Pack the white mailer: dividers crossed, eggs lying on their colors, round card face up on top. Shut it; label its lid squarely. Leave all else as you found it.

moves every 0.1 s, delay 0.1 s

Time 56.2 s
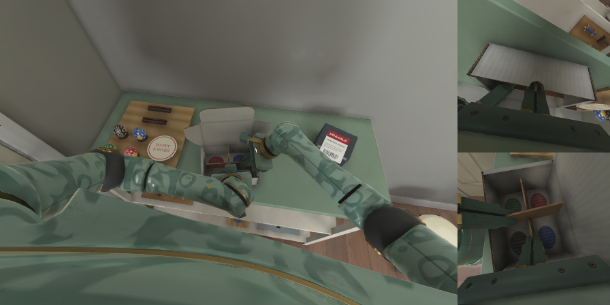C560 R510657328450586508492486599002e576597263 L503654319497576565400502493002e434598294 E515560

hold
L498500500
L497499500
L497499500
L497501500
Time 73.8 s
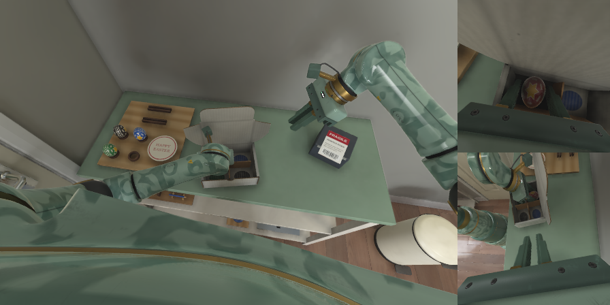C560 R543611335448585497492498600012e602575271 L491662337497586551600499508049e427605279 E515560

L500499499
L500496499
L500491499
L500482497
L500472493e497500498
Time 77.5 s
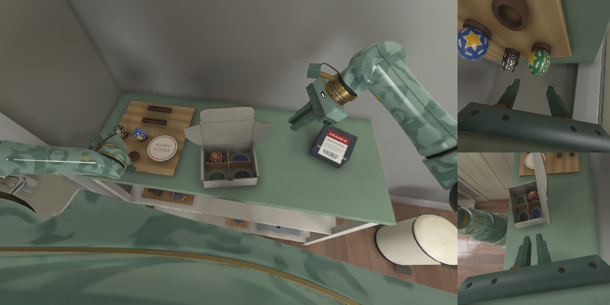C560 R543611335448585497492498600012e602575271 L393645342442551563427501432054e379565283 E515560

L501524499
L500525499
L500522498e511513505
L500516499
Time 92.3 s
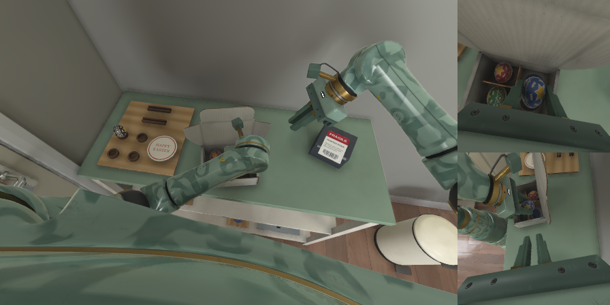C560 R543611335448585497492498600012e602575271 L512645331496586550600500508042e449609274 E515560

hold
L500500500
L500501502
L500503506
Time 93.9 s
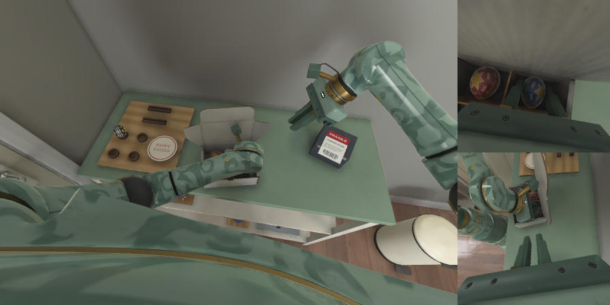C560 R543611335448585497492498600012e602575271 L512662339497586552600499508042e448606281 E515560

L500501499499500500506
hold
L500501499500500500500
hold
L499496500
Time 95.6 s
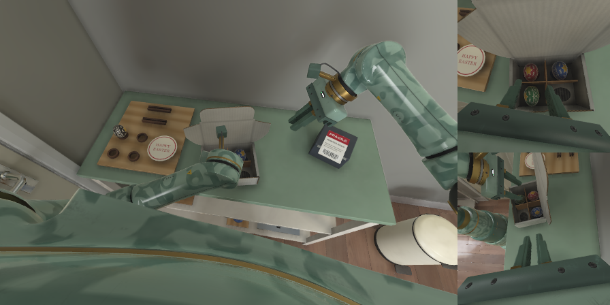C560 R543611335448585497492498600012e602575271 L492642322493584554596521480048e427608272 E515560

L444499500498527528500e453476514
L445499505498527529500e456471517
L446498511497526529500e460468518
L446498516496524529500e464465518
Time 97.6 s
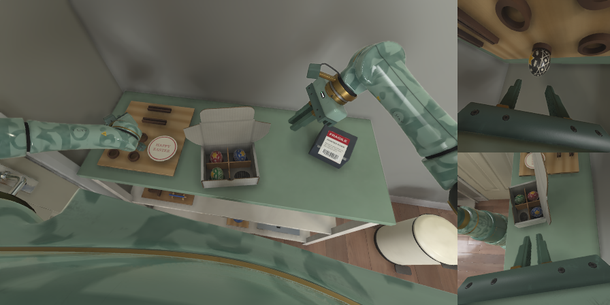C560 R543611335448585497492498600012e602575271 L396644362442551563427502432048e387568292 E515560

hold
L500500500500500500500
hold
L500502499500500500506
L501507499
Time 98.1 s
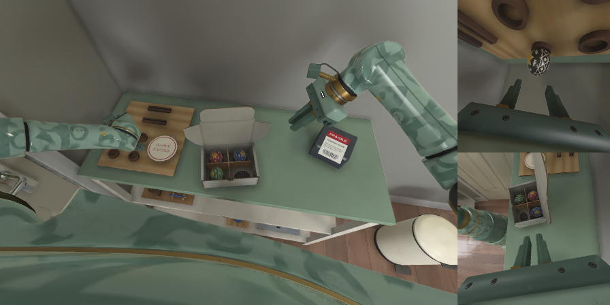C560 R543611335448585497492498600012e602575271 L396644363442551564427502432051e387568292 E515560

L501514499
L501520499
L500523499
L500523499
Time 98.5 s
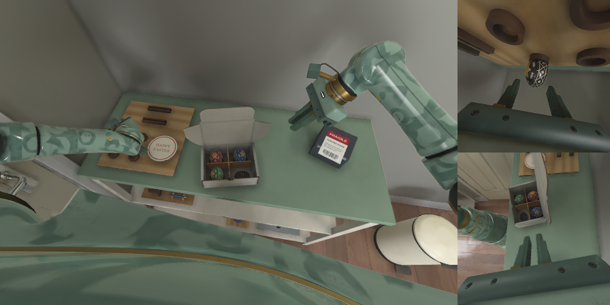C560 R543611335448585497492498600012e602575271 L396651363442551563427502432054e389571293 E515560

L500519499e510509504
L500512499
L501506500
hold
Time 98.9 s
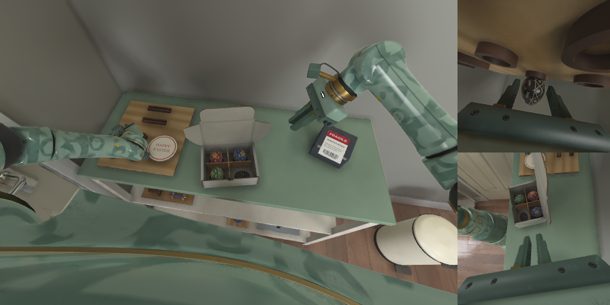C560 R543611335448585497492498600012e602575271 L396658362442551563427502432054e394575294 E515560

hold
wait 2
L500499500500500500497
L500499500500500500496
L500499500500500500497
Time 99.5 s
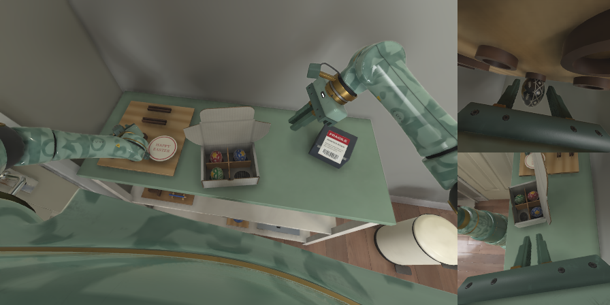C560 R543611335448585497492498600012e602575271 L396659362442551563427502432051e394576294 E515560

hold
L500500499500500500497
hold
L500500500500500500497
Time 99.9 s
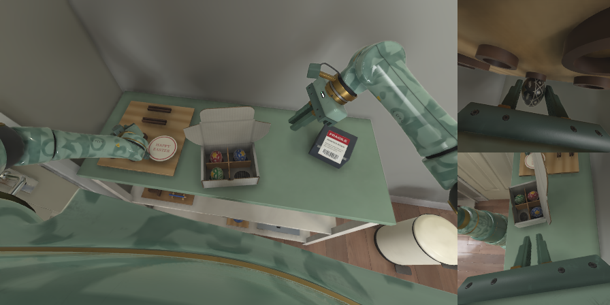C560 R543611335448585497492498600012e602575271 L396659362442551563427502432045e394576294 E515560

hold
L499500500500500500497
hold
L499498499
L500492499
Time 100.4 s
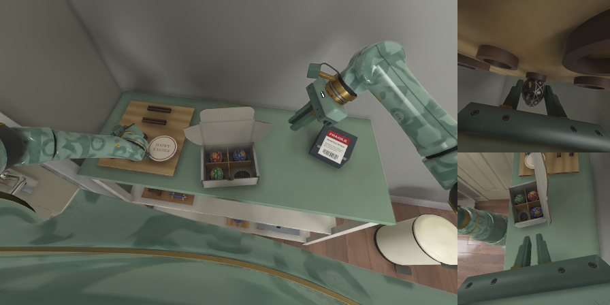C560 R543611335448585497492498600012e602575271 L396659362442551563427502432042e394576294 E515560

L502484499501500499500
L509475494502498495500
L517471487503495489500
L528474478506491482500
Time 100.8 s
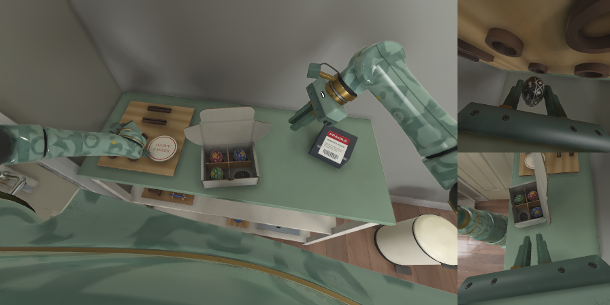C560 R543611335448585497492498600012e602575271 L398652361443552563428505431042e390572293 E515560

L538481471508488477500
L543487468508486474500
L545490466508485472500e497501495
L546494465508483471500e501505496
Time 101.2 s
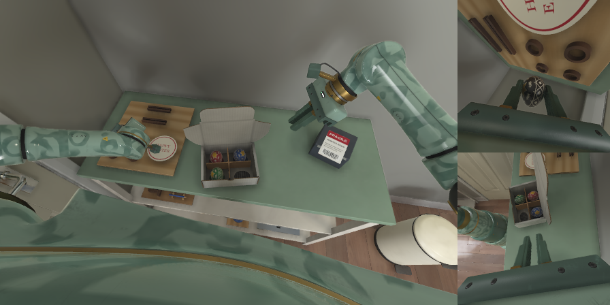C560 R543611335448585497492498600012e602575271 L413643350451563560446532422042e385569289 E515560

L547497465507481471500e505512496
L549500466506480472500e509518496
L549500467505479473500
L550501468504477473500
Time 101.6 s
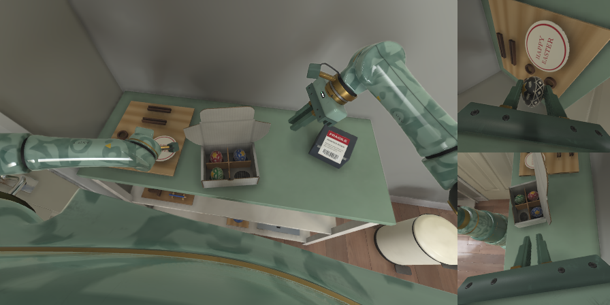C560 R543611335448585497492498600012e602575271 L433641335465575556487555418042e387573287 E515560

L551501469504476473500
L551501471504475474500
L552501474503474475500e530535490
L554501479502472475500e537536488
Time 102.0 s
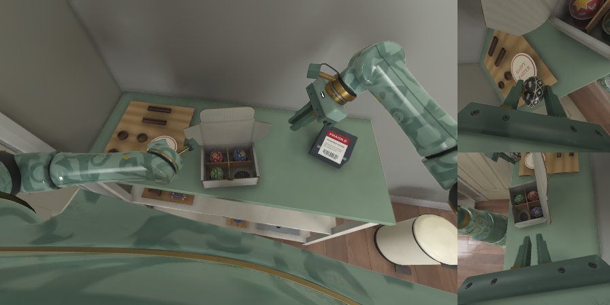C560 R543611335448585497492498600012e602575271 L454642322478584550538555425042e395586284 E515560

L555501484502471475500e542536485
L556501491502469476500e548533483
L557501496501468477500e553529484
L557501501501469479500e555523487
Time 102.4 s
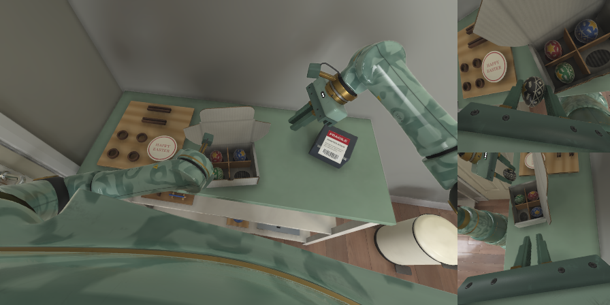C560 R543611335448585497492498600012e602575271 L478642316488589545582534454042e413601277 E515560

L556503505501472481500e554516491
L554505508501476484500e551509496
L549507508500480487500e545503501
L537505507500486491500
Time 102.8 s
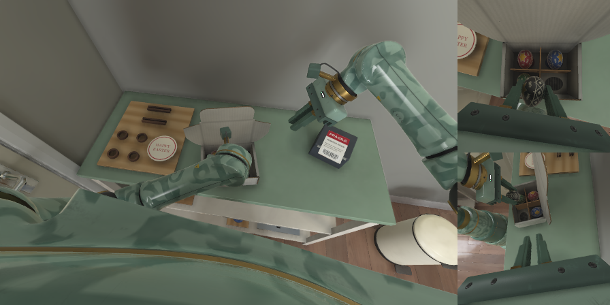C560 R543611335448585497492498600012e602575271 L502643317495591541599509493042e437609273 E515560

L524503505501492494500
L511502503501497497500
hold
hold
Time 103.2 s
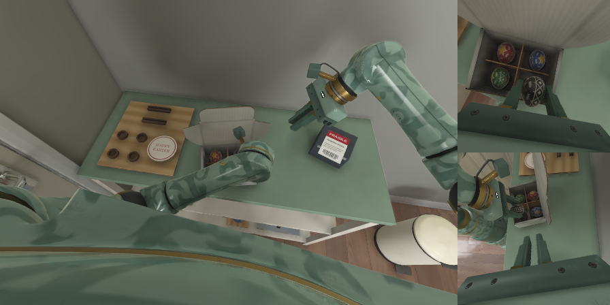C560 R543611335448585497492498600012e602575271 L513645320497592540600499509042e447609274 E515560

hold
L499502502
L499507503
L499514504
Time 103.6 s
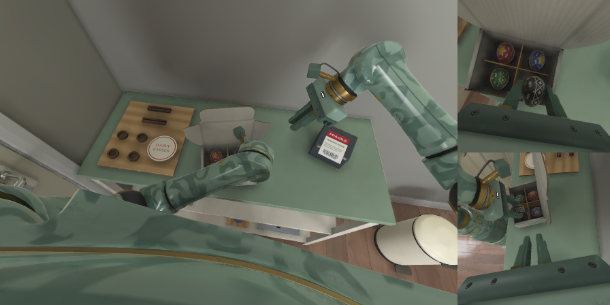C560 R543611335448585497492498600012e602575271 L513645320498591540600499508042e447609274 E515560

L499519504499500499500
L499523504
L499524502e496498507
L499521500e497498506
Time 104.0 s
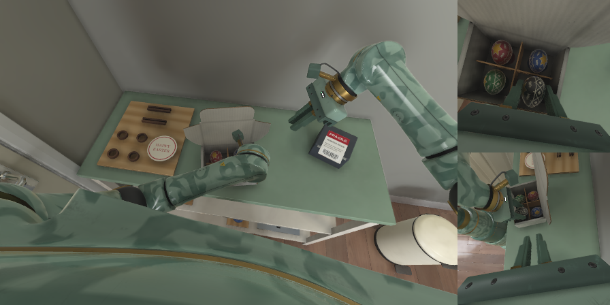C560 R543611335448585497492498600012e602575271 L513653322498592540600499508042e446608276 E515560

L499516500
L500510500
L500505499
hold
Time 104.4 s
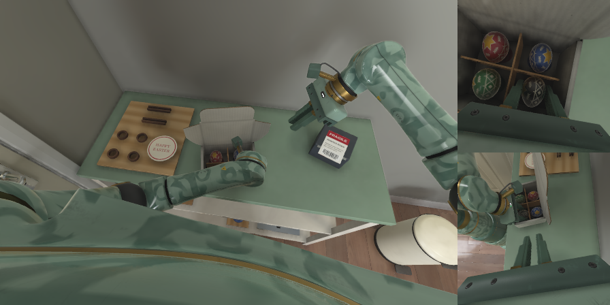C560 R543611335448585497492498600012e602575271 L513661322498592540600498508042e445607278 E515560

hold
L500500500
hold
L500500500500500500507
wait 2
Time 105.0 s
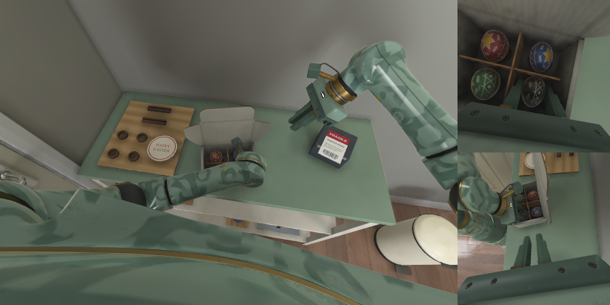C560 R543611335448585497492498600012e602575271 L513661322498592540600498508042e445607278 E515560

hold
L500498499
L500494499
L500487499
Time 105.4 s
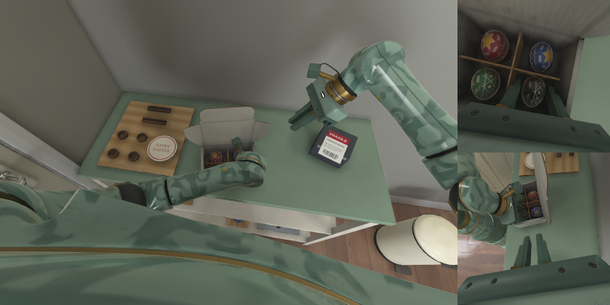C560 R543611335448585497492498600012e602575271 L513661322498592540600498508049e445607278 E515560

L500475497
L499466495e502502494
L493463495e499503492
L483466495e493504489
